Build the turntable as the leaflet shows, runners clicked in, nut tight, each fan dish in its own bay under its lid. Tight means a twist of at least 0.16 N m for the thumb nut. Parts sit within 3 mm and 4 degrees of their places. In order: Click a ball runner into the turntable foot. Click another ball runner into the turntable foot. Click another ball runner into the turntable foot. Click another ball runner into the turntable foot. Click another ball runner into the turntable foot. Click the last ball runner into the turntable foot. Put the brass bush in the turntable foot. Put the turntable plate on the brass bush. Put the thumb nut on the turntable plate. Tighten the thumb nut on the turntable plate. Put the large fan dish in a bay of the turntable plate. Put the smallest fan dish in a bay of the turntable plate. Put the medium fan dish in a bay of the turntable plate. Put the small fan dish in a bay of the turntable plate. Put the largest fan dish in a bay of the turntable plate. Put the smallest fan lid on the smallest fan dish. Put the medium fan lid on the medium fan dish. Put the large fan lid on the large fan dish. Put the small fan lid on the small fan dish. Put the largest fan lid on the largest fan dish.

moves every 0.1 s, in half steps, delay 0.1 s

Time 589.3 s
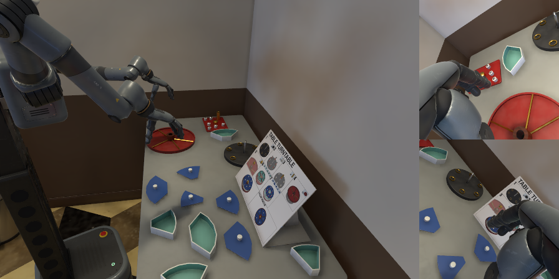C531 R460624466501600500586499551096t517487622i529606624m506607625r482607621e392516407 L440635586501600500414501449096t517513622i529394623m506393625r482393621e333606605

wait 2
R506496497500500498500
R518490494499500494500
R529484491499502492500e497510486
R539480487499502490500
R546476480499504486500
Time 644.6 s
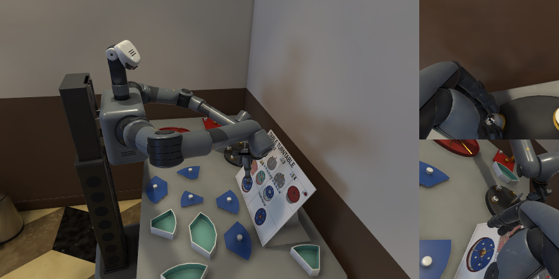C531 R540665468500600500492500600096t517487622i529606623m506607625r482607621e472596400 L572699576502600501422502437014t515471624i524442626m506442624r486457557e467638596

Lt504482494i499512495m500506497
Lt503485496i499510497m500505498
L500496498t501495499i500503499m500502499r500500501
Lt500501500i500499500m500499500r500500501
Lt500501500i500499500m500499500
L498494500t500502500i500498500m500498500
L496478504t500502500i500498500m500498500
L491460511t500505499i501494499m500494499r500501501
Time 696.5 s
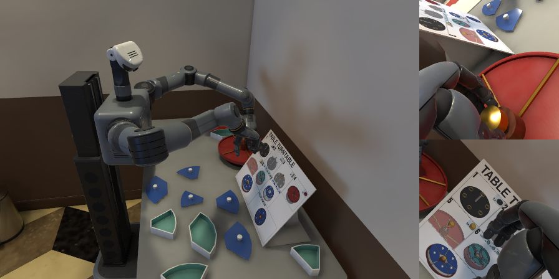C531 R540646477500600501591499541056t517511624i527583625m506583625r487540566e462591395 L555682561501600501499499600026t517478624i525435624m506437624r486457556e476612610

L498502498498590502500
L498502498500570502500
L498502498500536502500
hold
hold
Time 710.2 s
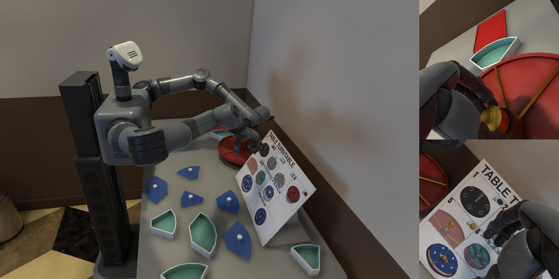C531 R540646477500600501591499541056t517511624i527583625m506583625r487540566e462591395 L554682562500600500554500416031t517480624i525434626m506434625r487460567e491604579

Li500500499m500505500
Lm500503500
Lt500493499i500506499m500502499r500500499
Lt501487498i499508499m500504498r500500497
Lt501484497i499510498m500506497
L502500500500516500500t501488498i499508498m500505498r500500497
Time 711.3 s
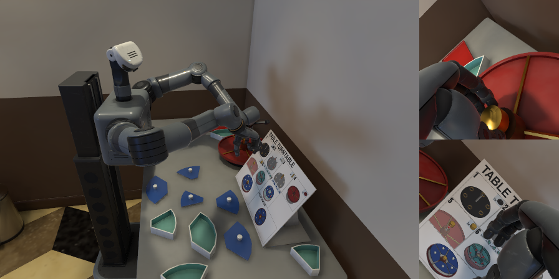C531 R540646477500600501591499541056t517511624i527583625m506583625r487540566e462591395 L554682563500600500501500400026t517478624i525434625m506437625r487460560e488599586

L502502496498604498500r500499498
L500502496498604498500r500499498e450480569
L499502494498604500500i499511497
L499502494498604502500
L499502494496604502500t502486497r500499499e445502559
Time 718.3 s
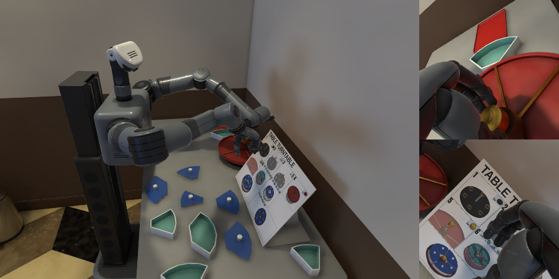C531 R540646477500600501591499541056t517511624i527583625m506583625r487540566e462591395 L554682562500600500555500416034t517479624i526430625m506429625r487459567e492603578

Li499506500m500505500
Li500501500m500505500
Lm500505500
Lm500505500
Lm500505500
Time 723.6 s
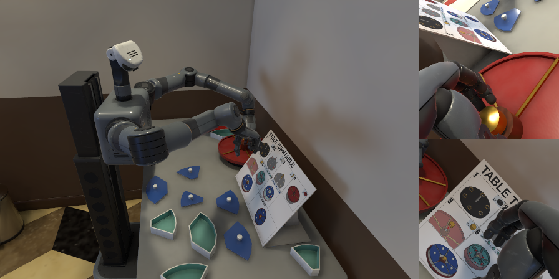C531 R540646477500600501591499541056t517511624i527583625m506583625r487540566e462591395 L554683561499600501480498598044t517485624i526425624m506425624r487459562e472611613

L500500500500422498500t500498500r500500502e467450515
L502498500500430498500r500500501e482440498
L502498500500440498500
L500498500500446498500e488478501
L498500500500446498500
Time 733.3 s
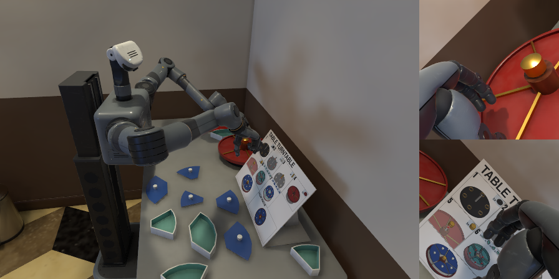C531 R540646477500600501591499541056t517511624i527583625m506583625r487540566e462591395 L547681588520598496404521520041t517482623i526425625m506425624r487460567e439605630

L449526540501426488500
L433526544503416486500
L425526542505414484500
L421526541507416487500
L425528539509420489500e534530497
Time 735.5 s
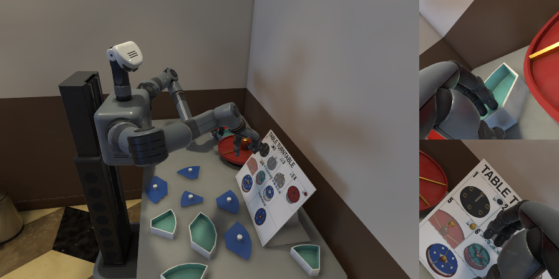C531 R540646477500600501591499541056t517511624i527583625m506583625r487540566e462591395 L520702605524593529442538427023t517474623i525436625m506433624r487460567e443620631

Lt500496500i499506500m500504500
Lt500496500i499506500m500504500
Lt500496500i499506499m500504500
Lt500496500i499506499m500504500
Lt500496500i500501500m500505500
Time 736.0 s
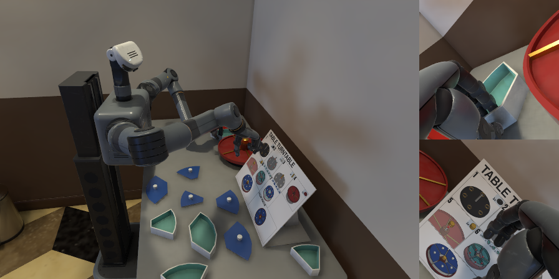C531 R540646477500600501591499541056t517511624i527583625m506583625r487540566e462591395 L520702605524593529442538427010t517468623i524444625m506440624r487460567e443620631

Lt500496500m500505500
Lt500495500m500505500
Lt500501500m500505500
Lt501488496i499508497m500505497r500500499
Lt503475489i499515494m500511493r500500497
Lt505464480i498520490m500516489
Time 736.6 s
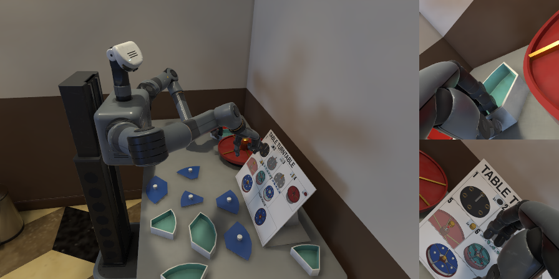C531 R540646477500600501591499541056t517511624i527583625m506583625r487540566e462591395 L520702605524593529442538427002t517464624i524446625m506446625r487460567e443620631

L500490500t505465482r500500497
L500470500r500500497
L500448500m500516490r500500497
L500432500i498520490r500500497
L500430498
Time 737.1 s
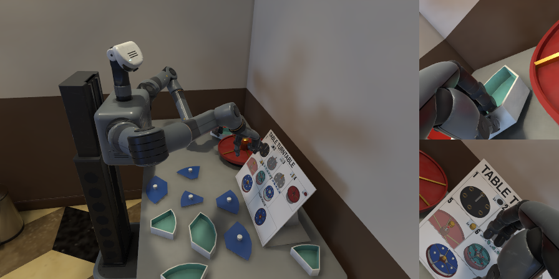C531 R541646477500600501591499541056t517511624i527583625m506583625r487540566e462591395 L520697605523593529442537427000t516461623i524447624m506446624r487460562e441617632

L500442498r500499497
L500464500
L500482500
Lr500499498
L500498500502500498500
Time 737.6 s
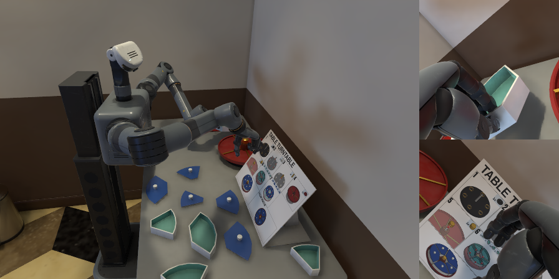C531 R540646477500600501591499541056t517511624i527583625m506583625r487540566e462591395 L520685605523593529442537427000t516461623i524447625m506446624r487459558e436611632

hold
hold
L514484495502506500500
L529472491502516498500
L555476485500532498500
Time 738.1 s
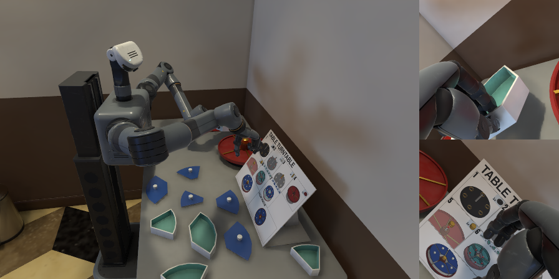C531 R540646477500600501591499541056t517511624i527583625m506583625r487540566e462591395 L521684605524593529441538428000t516461623i524447625m506447624r486458556e436611632

L575492480500546498500e504490498
L588498472500556498500
L588498470500560496500
L584498471500560496500
L578498469500560496500
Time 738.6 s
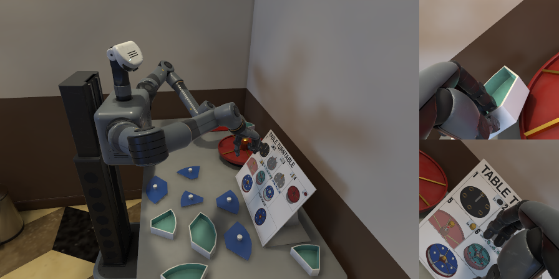C531 R541646477500600501591499541056t517511624i527583625m506583625r487540566e462591395 L541681599535592517418539458000t516461623i524447625m506446624r486458556e438610632

L570498468498560496500
L563498466498560496500
L555498463498560496500
L543498460498560496500t507467483r500499500
L530498457498560496500
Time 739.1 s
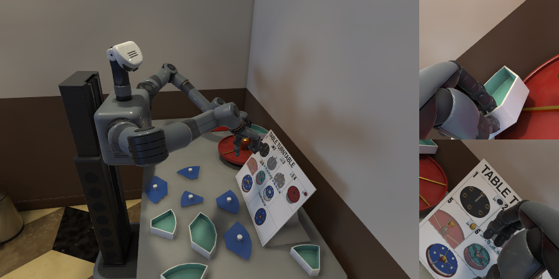C531 R540646477500600501591499541056t517511624i527583625m506583625r487540566e462591395 L559681589540591496409540507000t516461623i524447625m506447624r486458556e443613631

L521498458498558498500
L515498463498552498500
L513498465498546498500
L510508473498534498500
L507514483498520498500
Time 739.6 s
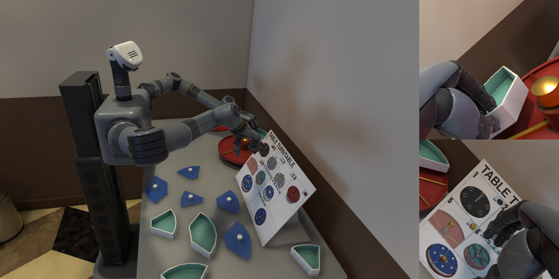C531 R540646477500600501591499541056t517511624i527583625m506583625r487540566e462591395 L565681578534591476424541549000t517461623i524447625m506447624r486457556e450626628

L501512492498510498500
hold
hold
hold
L500514500498502498500
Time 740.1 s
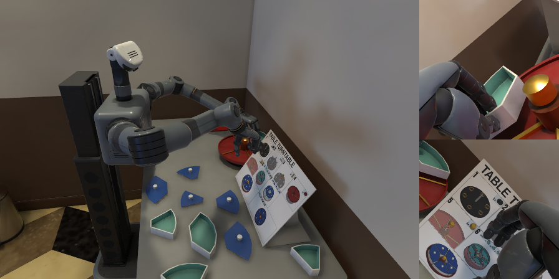C531 R540646477500600501591499541056t517511624i527583625m506583625r487540566e462591395 L566683576532590472429543556000t517461623i524446625m506447624r486457556e452630627

L500528502498506498500
L500530500
L502520500
L498512498
hold
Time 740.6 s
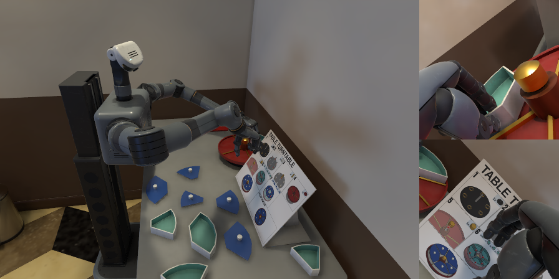C531 R541646477500600501591499541056t517511624i527583625m506583625r487540566e462591395 L566689576532590470431543558000t517461623i524446625m506447624r486457556e453634626

hold
hold
R501486486t499503500i500498500m500497500 L500498500t504475489i499516493m500513493
R503474466502500498500t499508500i499492500m500491500 Lt501491497i500506498m500505498
R507480437503498494500t500512500i499489500m500488500 Lt500501500i500499500m500499500
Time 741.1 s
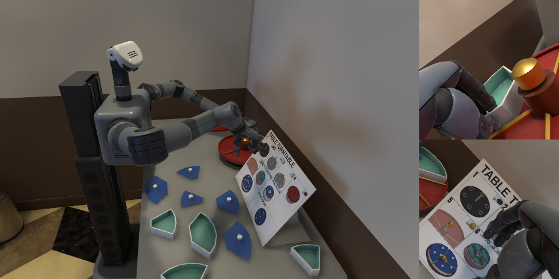C531 R541645476500600501591499541055t517511624i527583625m506583625r487540566e461591394 L566690576532590471431543558000t517461623i524446625m506447624r486457556e453635626

R511494413503498492500t500511500i499488500m500488500 L500498500t500501500i500499500
R516502400503498494500t500505500i499494500m500494500 L500496500t500501499i500499499m500498499
R521502398503498494500t500503500i500496500m500496500 L500492500t500502499i500498499m500498499
R527502397503498492500t500499500 L500474500t500505500i501493500m500494500r500501502
R533502397503498492500t500505499i500495499m500496499r500500499 L496454502500496500500t500512501i501487500m500489501r500501505
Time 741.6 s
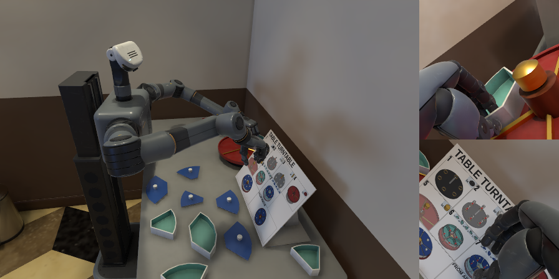C531 R544643454507600504590492543030t517523624i526570625m506569625r487540566e447594387 L566689576532590470431544558005t517464622i524444624m506444624r486457556e453634626

R538504400503498494500t500502500i500499500m500500499r500500501 L486452505502484502500t500510501i501489500m500490501r500501505
R540502406501498494500m500501500 L477464510504470504500t500506501i501494500r500501505
R534500429501498494500r500500501 L477478510504468506500r500501505
R528500451i500501500 L479488512503470506500m500499500r500501504
R525500464500500496500 L481494510502472504500r500501503
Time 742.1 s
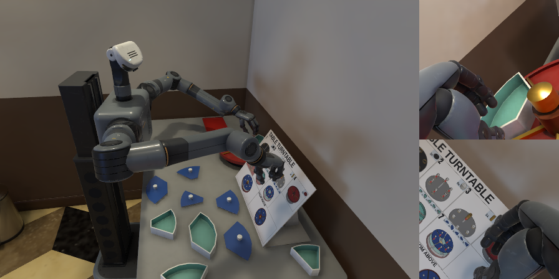C531 R554644429513599507588485544026t517525624i525568625m506568625r487540567e442595385 L562679578534591479421541546027t517475624i525431625m506432625r487459563e448622629

R523502464500500496500 L481494510502474504500
R523502462502500498500 L479492510500474504500
R527502462502500498500 L477490510500470504500
R531502461 L477492512501468506500
R531502461502500496500e521496508 L477494516503466508500
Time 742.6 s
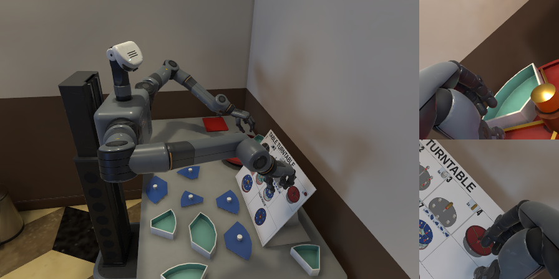C531 R561644419515598508588482544027t517525624i525568625m506568625r487540567e446596386 L557677581536593489410537524027t517475624i525431625m506432625r487460566e445605629

R533504461502498496500 L475496516503466508500
R544514450502498496500 L467492519503454510500e488484499
R555534435502500496500 L458488524503440512500e488496503
R557556433502500496500 L452488526501432516500e498500500
R549572444502498496500 L452488526499432514500e508492495
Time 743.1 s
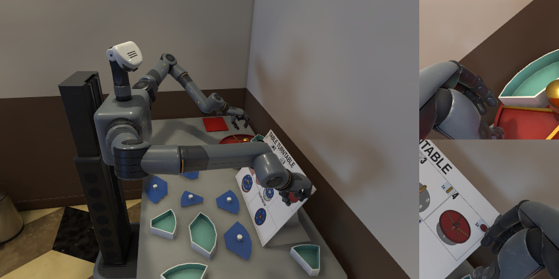C531 R572648406518598510587479545027t517525624i525568625m506568625r487540567e455597389 L549674587531595503406531486027t517475624i525431625m506432625r487460566e442598628

R538588457502500496500 L452486526499432514500
R527594468502500496500 L452484528497432512500
R520600476 L456484526495434510500
R515604483 L462486523495440510500
R509602489500500498500 L473498518497456508500
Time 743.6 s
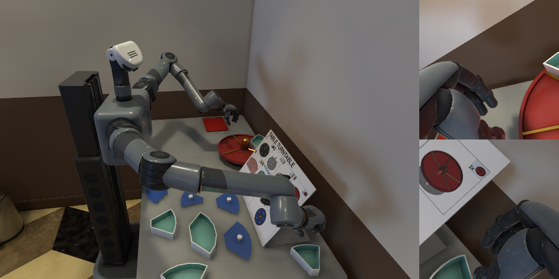C531 R582671395521597512586476546027t517525624i525568625m506568625r487540567e468610393 L536670594515598513430519431027t517475624i525431625m506432625r487460566e445596626

R505596494 L483510511498472504500
R502576496 L492510505500486502500
R500554500e503544506 L498506502
R500528500
hold
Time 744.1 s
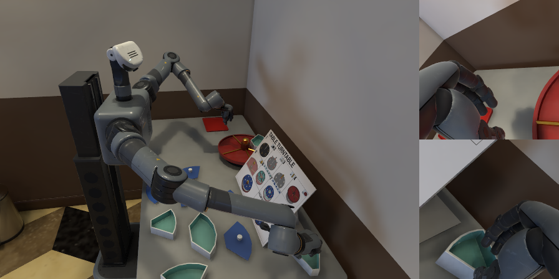C531 R583693393521597512586476546027t517525624i525568625m506568625r487540567e473624396 L531671597508599513447516416027t517475624i525431625m506432625r487460566e448595625

hold
R500498500
R500500500t500503500i500497500m500497500
R500510500500500498500t500505500i499494500m500495500
R500520500t500505500m500495500
R500526500500500498500t500505500i499494500m500495500
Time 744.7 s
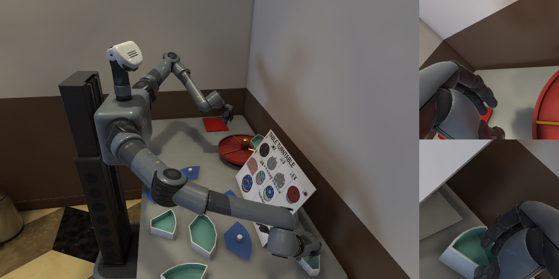C531 R583695393522597512585475546022t517527624i525566625m506566625r487540567e473626396 L531671597508599513447516417027t517475624i525431625m506432625r487460566e448595625

R500528500t500505500i499494500m500495500
R500526500t500504500i499494500m500495500
R500516500t500505500i499493500m500494500
Rt500505500i499493500m500494500
Rt500500499m500494500
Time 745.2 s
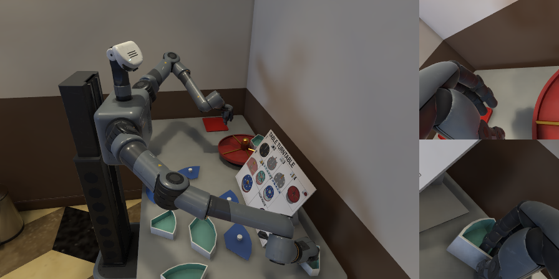C531 R583702393523597512585474546007t517534624i524557625m506558625r487540567e474631398 L531671597508599513447516417027t517475624i525431625m506432625r487460566e448595625

R500500500t500503499i500496499m500498499
Rt502516494i499491496m500494496r500500498
Rt504530487i499485493m500489493r500500497
Rt506537481i498481490m500485491r500500497
Rt505535482r500500497
